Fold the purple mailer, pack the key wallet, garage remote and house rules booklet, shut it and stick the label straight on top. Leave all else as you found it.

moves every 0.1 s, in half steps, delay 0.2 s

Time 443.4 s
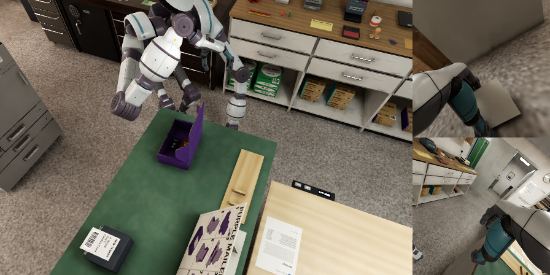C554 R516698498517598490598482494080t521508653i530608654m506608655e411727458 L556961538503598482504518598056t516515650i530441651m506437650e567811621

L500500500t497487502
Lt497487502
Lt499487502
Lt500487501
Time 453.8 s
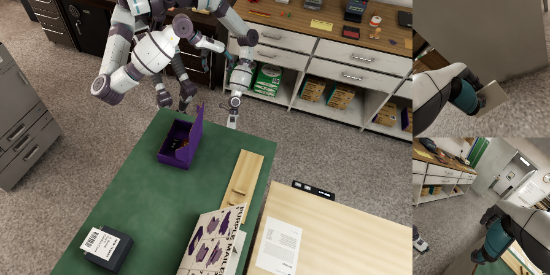C554 R516698497517598490598482494080t521508653i530608654m506608655e392713470 L553887536503598482504518598002t523452650i531429655m506429656e576762654

Re480478514 L500458500e493462505
Re479478516 L501456498e493462505
R498502499e479476516 L501454498e493460505
Re477476517 L500456500e492460504
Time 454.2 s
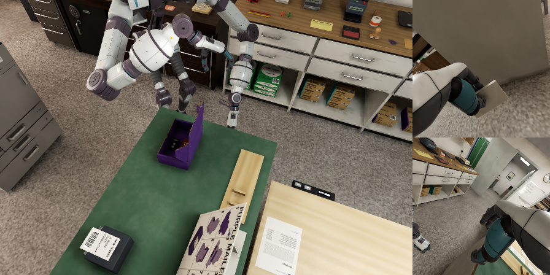C554 R516698498517598491598482494080t521508653i530608654m506608655e388709473 L553876536503598482504518598002t523452650i531429655m506429656e575754655

Re477474517 L501456498e492458504
R499500502e479472519 L501456498e490458502
Re479470519 L498456499e489458504
Re479468519 L498456499498500499500e487458502
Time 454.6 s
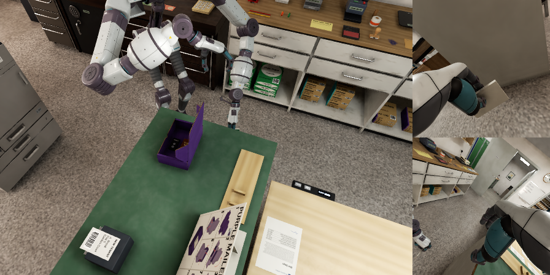C554 R516698497517598490598482494080t521508653i530608654m506608655e384703477 L553867536503598482505518598002t523452650i531429655m506429656e574745656

Re478466520 L500458500e487458502
Re479466522 L501460498e485460503
Re479466522 L500464500e483462501
Re481464523 L500464500e482462500
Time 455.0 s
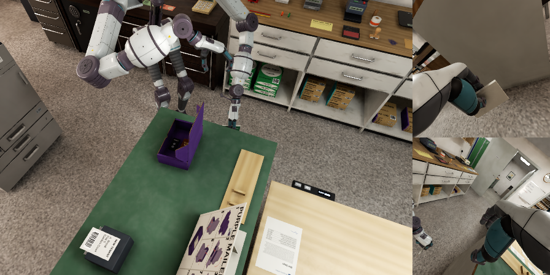C554 R516698498517598491598482494080t521508653i530608654m506608655e379697481 L553858536503598481505519598002t523452650i531429655m506429656e571736656

Re481464523 L500466500e482462500
Re483466520 L500468500e484466500
Re487472518 L500474503e489470501
R498498499e490476515 L499476502e492474501
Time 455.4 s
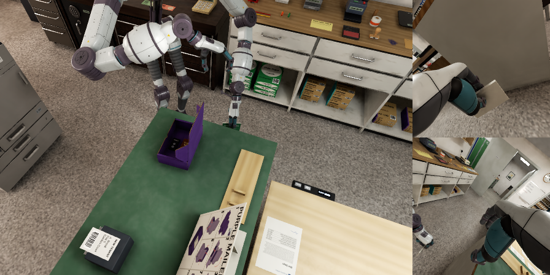C554 R516698498517598491598482494080t521508653i530608654m506608655e375689485 L553850536503598481505519598002t523452650i531429655m506429656e567729657

Re491476513 L500476500e492476501
Re491480513 L499480502e492478501
R500496500e492482512 L500482500e493480499
Re495484509 L497486503503500500500e494486500
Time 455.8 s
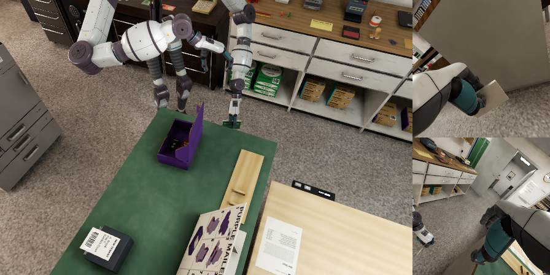C554 R516698498517598491598483494080t521508653i530608654m506608655e373684488 L553846536503598481505519598002t523452650i531429655m506430656e565723657

L497490503e496490502
L499492502e496492502
R500494500 Le497494500
R500496500 L499496502
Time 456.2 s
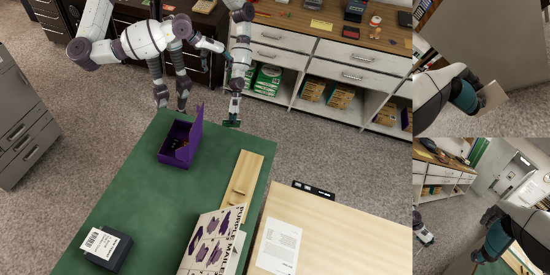C554 R516698498517598491598482494080t521508653i530608654m506608655e372681491 L552844537503598482504518598002t523452650i531429655m506430656e563720657

hold
L500498500
hold
hold
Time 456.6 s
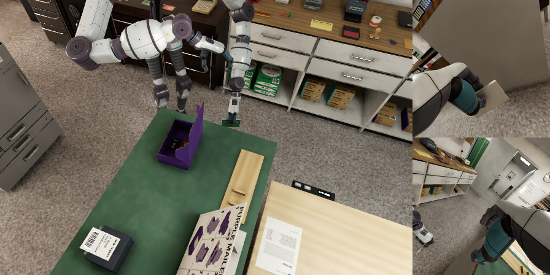C554 R516699498517598491598482494080t521508653i530608654m506608655e371680491 L552844538503598482504518598002t523452650i531429655m506430656e562720658

hold
Rt500496500i500506499m500502499
Rt499480499i500523494m500514497
Rt500463491i500539485m500531491
Rt499458482i500539481m500541483
Rt503470482m500537481
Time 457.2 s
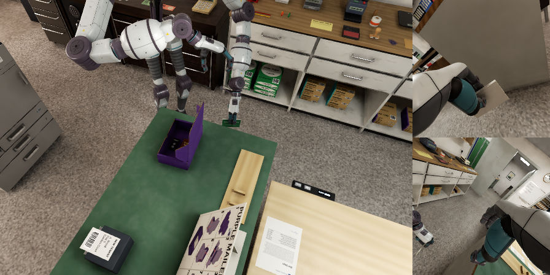C554 R516698498517598491598482494091t521502653i530615653m506611654e372680491 L552843537503598482505518598002t523452650i531429655m506430656e562720658

Rt500482485i500516488
Rt500492491m500511492
hold
Rt500498497i500502499
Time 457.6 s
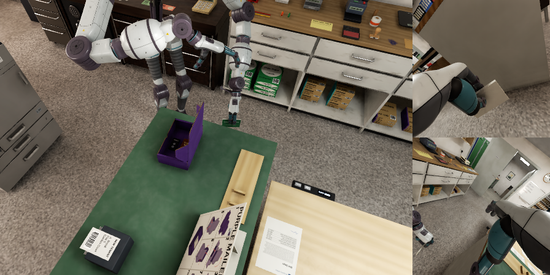C554 R516698498517598491598482494119t522459635i530655634m506656635e372680491 L552843537503598482505518598002t523452650i531429655m506430656e562720658

Rt500506505i500499502m500499502 L500496500
R494492495503502500500t500510509i500495505m500495505 L500478497499502502500
R486484488508502499500t500512510i500492508m500492508 L498454493496502502500
R478472479514504499500t500510507i500490509m500489509 L498422487490504502500
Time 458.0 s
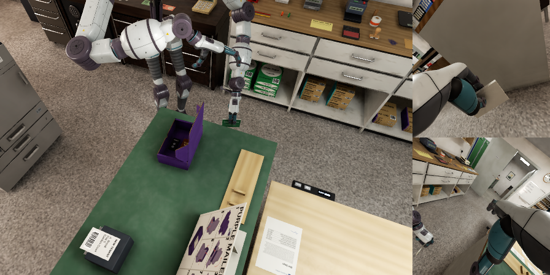C554 R516698498517598491598482494119t521456630i530660630m506660632e372680491 L552843537503598482505518598002t523452650i531429655m506430656e563720658

R474466472520504498500t500510506i500489509m500489509 L492400485489506504500
R471462470521504497500t500506505i500493505m500495504 L493386484487506502500
R471464470523504498500t500499500i500498500m500500499 L491384482487506502500
R469466468521504500500t500491494i500500501m500500501 L489388482486506504500
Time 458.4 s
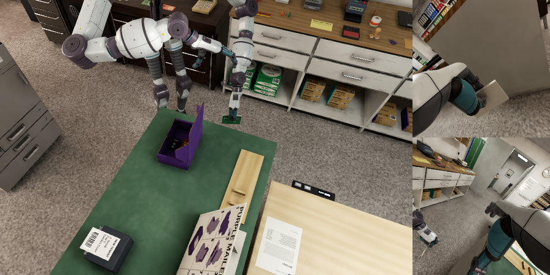C554 R512693494518598499598482490119t521470642i530649641m506649642e368677491 L551829535501597477507523597002t523452650i531429655m506430656e569714662

R469462468521504500500t500494496i500497503m500496504 L490386478486506504500
R468466467521506500500t500500499i500497503m500496504 L486386480488506505500
R469466468523506498500t500505502i500495503m500496503 L485386477488506505500
R468468467523506498500 L484388479486506504500
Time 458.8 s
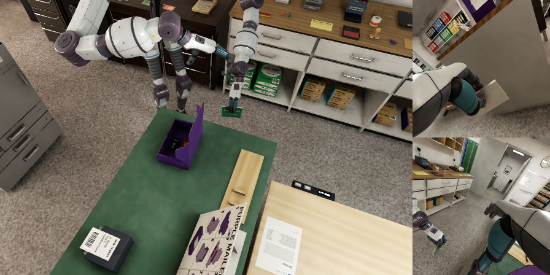C554 R506686488519597514597483485119t522466640i530646643m506647644e362674491 L549805531499595468510532594002t523452650i531429655m506430656e576704668

R468468467521504500500t500505503 L483388477487506502500
R468468467520504498500t500507504i500495502m500496501 L481388476487506502500e527456502
R468468467520504498500t500500501i500501500m500499500 L479390475486506504500e525458498
R466470469521504500500t500501501i500501500 L475392474486506504500e521464497
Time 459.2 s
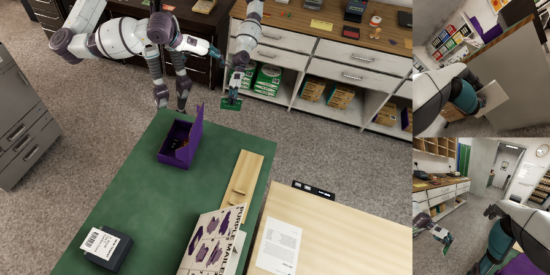C554 R499679482520594528597485479119t522472642i530641646m506643647e357671491 L545781526495591460513541590002t523452650i531429655m506430656e582696671

R466472469523504498500t500498499 L472392474486506504500e520470496
R466470466523506498500t500501500m500501500 L472390471487506502500e518472491
R466472466521506500500 L469394471487506502500e516474487
R466472466521504500500 L466392469486508504500e514476483
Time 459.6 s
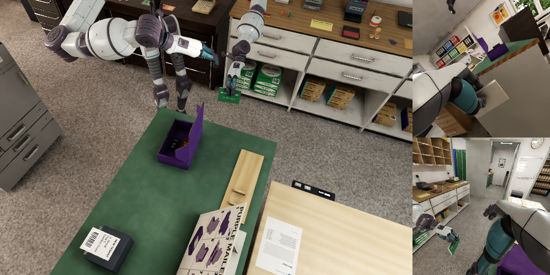C554 R492672476523588541596488474119t522474645i530642646m506641647e354669492 L540758520492587451516550585002t523452650i531429655m506430656e587688670

R465474467521504500500t500499500 L463396469486508504500e512478479
R465476467521504500500t500499500 L462398468489506504500
R465474467520504498500 L459396465487506502500
R464478465523504498500 L456402465486506504500
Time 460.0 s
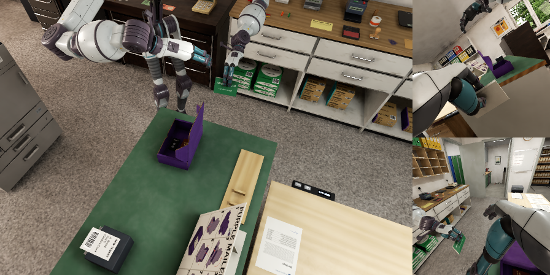C554 R485667470525581554595492469119t521475645i530642646m506642648e351668492 L533736514488582444519557580002t523452650i531429655m506430656e590682667

R464478465523506498500 L452404464486506504500
R463478466521506500500 L449404462486506504500
R463478466520504498500e489488501 L447404460487506502500
R469484471517502499500 L443410459487506502500
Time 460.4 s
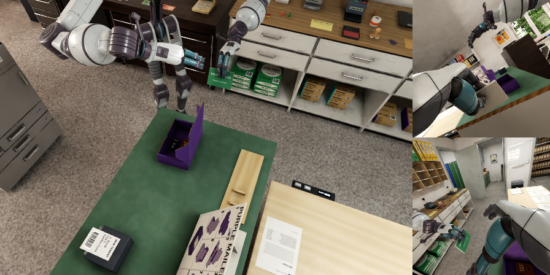C554 R478661463528571565594495465119t521474645i530642646m506642648e349667493 L523715506483576438521564574002t523452650i531429655m506430656e592680660

R478488479513502500500 L438412458485506503500e497504435
R489494488507502501500 L436418458485506503500e491508430
R495498496 L434420457486506504500e487512426
L429420453486506504500e479516419
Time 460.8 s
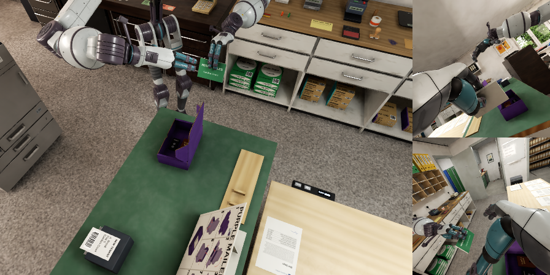C554 R471657458530563572593499462119t521474645i530642646m506642648e347665493 L511695497479570432523571566002t523452650i531429655m506430656e592680647

L425428452487506502500e475518416
L421432451486506501500e467520412
L421438451487506502500
L431450460489504504500
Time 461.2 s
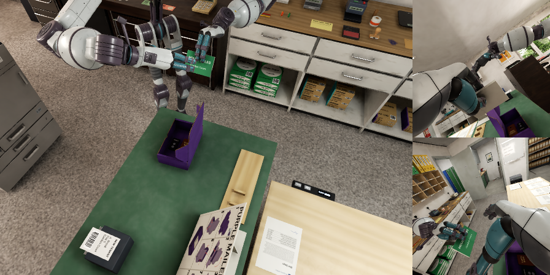C554 R471657457530562573592500462119t521474645i530642646m506642648e347665493 L496679488475563427524578558002t523452650i531429655m506430656e589682631

L449464470490502502500
L473482485
L491492495
hold
